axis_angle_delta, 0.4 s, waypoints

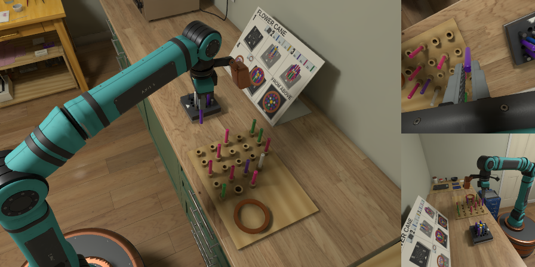R 606 281 211, 0 -1 -100, 0 100 -1, 11. Camera 444 -363 861, 15 62 -77, 97 -24 0

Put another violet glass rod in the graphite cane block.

position: 2.1 15.8 -0.7; rotation: 1.00 0.08 0.03 0.4; gripper: 0.0
